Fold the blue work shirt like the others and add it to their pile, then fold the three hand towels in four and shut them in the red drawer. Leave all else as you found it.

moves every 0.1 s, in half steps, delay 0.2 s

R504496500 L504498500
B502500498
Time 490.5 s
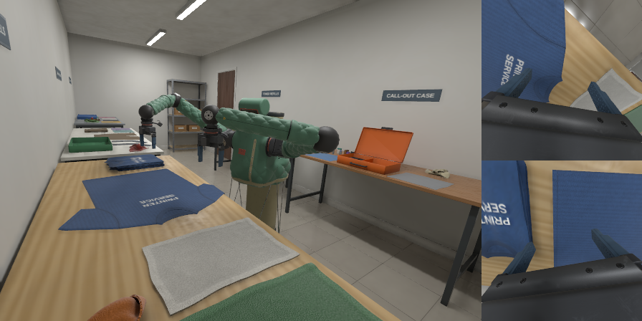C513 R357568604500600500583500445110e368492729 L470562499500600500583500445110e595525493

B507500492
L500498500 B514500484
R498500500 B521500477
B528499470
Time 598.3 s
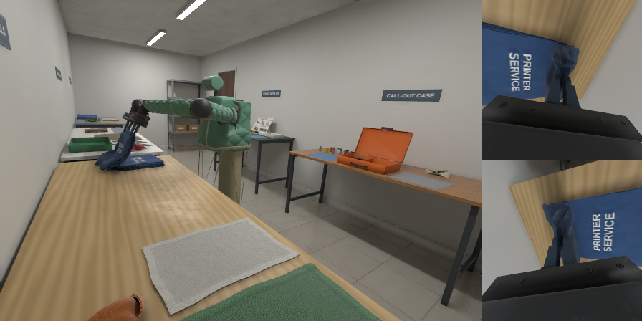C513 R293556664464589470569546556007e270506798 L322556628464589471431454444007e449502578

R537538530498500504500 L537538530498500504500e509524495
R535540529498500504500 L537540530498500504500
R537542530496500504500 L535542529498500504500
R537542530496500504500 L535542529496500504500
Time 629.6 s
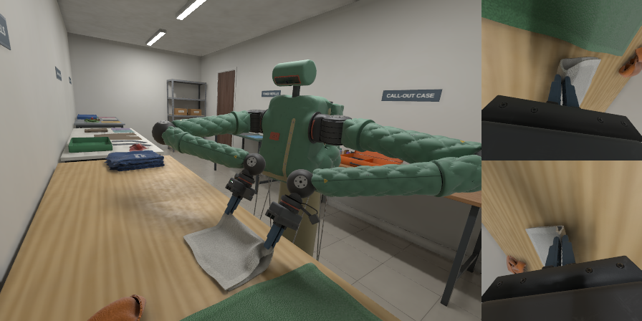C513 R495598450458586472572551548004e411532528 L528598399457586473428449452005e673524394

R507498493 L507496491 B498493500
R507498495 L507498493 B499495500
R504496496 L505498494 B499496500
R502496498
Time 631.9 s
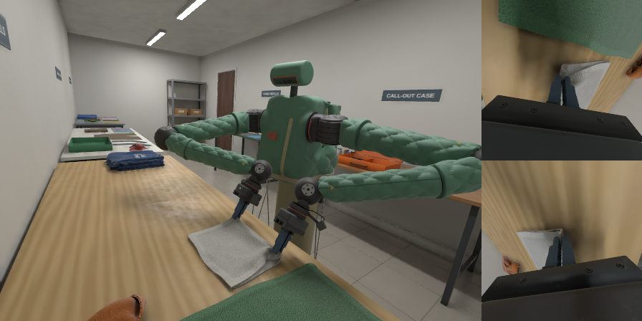C513 R502605454456585471571553547004e415538525 L535605404456585471429447453005e680526403

hold
hold
R500496502500500502524 L500496502500500500523
hold
hold
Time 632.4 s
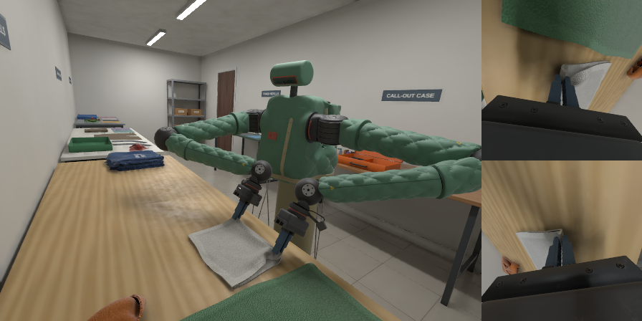C513 R502606455456585471571553547004e415539525 L536606404456585471429447453005e680526404

R500498504
R502496504 L502496504
R505488507502500496500 L508488505502500498500
R511476509505500492500 L513476507505500492500
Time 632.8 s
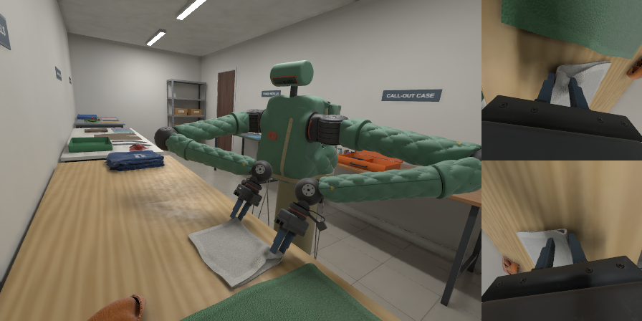C513 R502606455456585471570553547028e415539525 L536606404456585471429447453028e680526404

R519458514507500487500 L521456508509500487500
R525440512512500481500e496488504 L527440507512500481500
R522432498516500477500e496484502 L525430492514500477500
R516434479516500475507e498480498 L516432477514500475507
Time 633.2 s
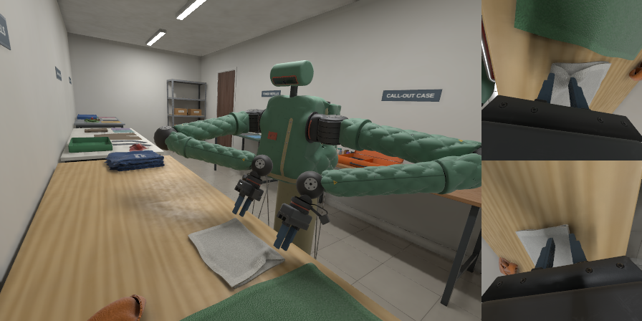C513 R505600457462589475574546549028e414538525 L539600405462589475426455451028e682524404

R510440457514500477500e503488492 L508438457514500477500
R506448440512500481513e510490483 L503448442514500479513
R503454430512500483500 L503454430512500481500
R501456424512500483506 L501456424512500483506
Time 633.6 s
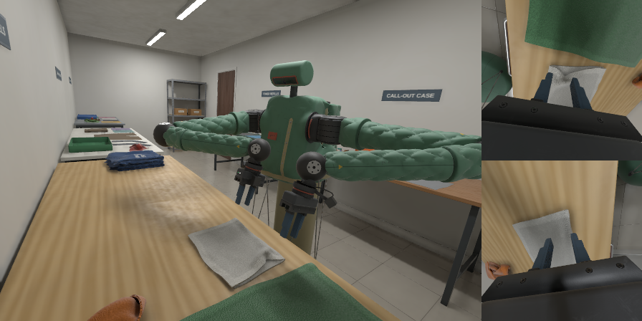C513 R508588452476596484580529553035e414534525 L542588400476596484420471448035e680519404

R502458420510502483500 L502456420509498485500
R502460420510500483507 L502458420509500485507
R502462420509500485500 L502460420509500485500e454480480
R504464418507500487500 L504464418509500485500
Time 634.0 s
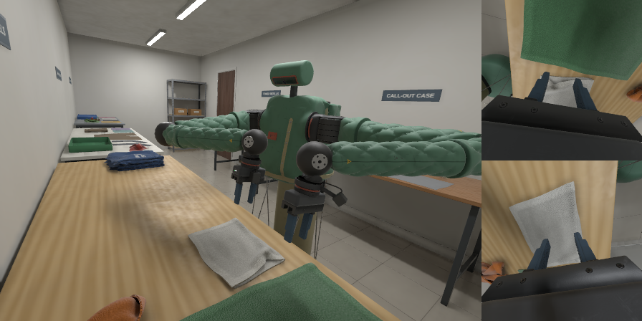C513 R509579433489599493583512555054e418532519 L543579382489599493417487445054e675516400

R508472416505500490500 L508470416505500488500
R512478417503500492500 L512478415503500492500
R518486415 L516486415
R520490414e564490440 L520490414500500498500
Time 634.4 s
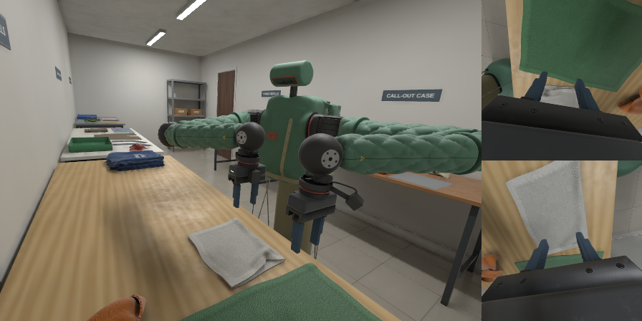C513 R510573415499600500583501555054e425531510 L544573364498600500417498445054e668513397

R522494412e568488440 L522494412
R520496412 L522496412
R520498414 L520498414
R520498414 L520494414
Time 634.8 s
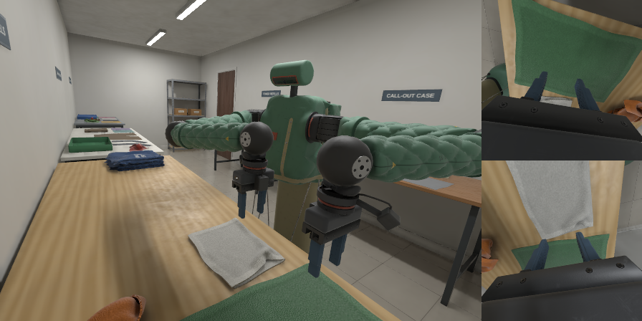C513 R514571396500600500583500555054e437528499 L548572344500600501416500445054e665512396

R522498416 L520494416e463500486
R520496421 L522496422e461498486
R516496441 L516496441
R509496465e555494469 L509494465
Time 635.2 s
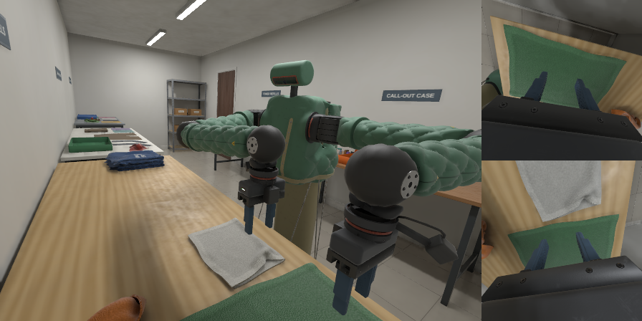C513 R518572377500600500583500555054e452526488 L552572326500600501416500445054e661513394

R504494484498500500500 L504492484
L500494500
hold
hold
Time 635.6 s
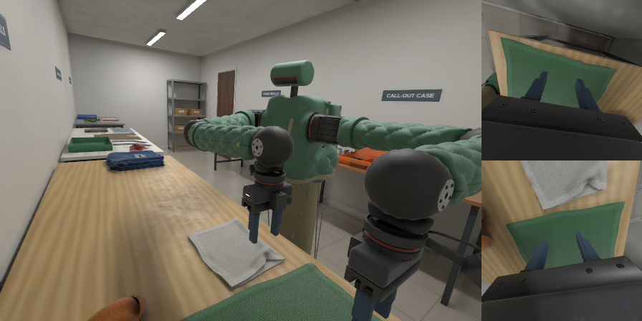C513 R520571370500600500583500555054e460524483 L554571318500600500416500445054e658511393

R502498502
hold
hold
L498496504
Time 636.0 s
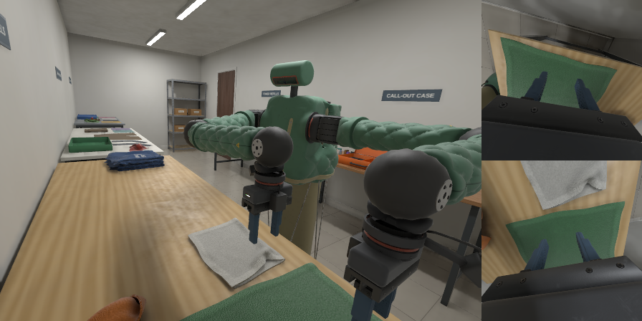C513 R520571370500600500583500555054e461524483 L554572318500600500417500445054e658512393

hold
hold
hold
R500504504 L500502504
R500512504 L497510506
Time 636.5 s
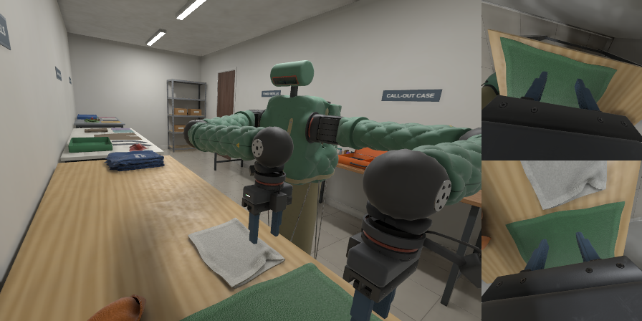C513 R520571370500600500583500555054e460524483 L554572318500600500417500445054e658512393

R499528506 L495526508
R499540506500502500500 L493540507
R499558506 L493558509500502500500
R499570508500502500500 L493570509
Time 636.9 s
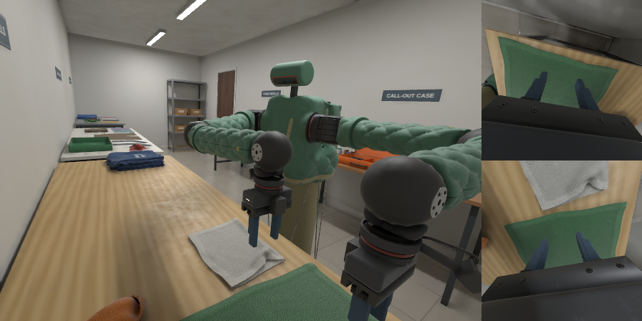C513 R520575370500600500583500555054e460526483 L554575319500600500417500445054e657513393

R499576508500502500500e518546498 L493574509500502500500
R497578508500502500500e518542498 L491578511498502500500
R497576506 L493576509498502500500
R499576506500502500500 L497574508500502500500e469528491
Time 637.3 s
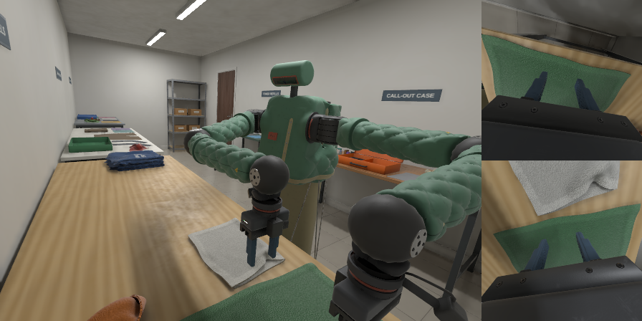C513 R520590371500600500584500554054e460535484 L552590320500600500416500446054e656518393

R502562504 L500562504
R500548504 L500550502
R500534504 L502532502
R500518504 L500516504
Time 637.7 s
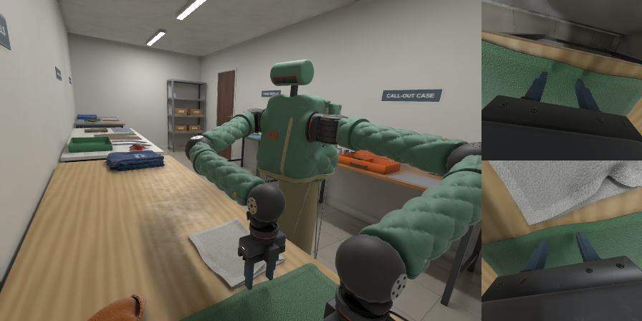C513 R519606372500600500585500553054e462542485 L551606321500600500415500447054e654522392

L500504504
hold
hold
R502502502500500500493 L500502502500500500493
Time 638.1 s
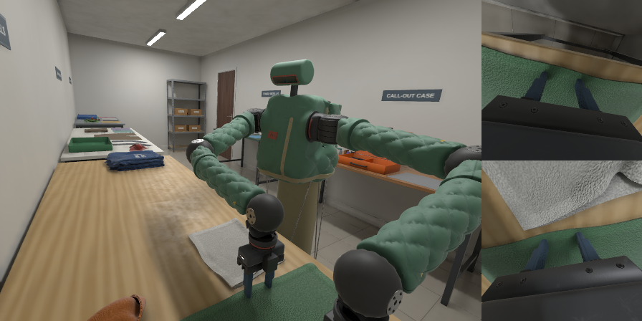C513 R519611372500600500585500553054e462545485 L551611321500600500415500447054e653524392

hold
R500500502
hold
hold
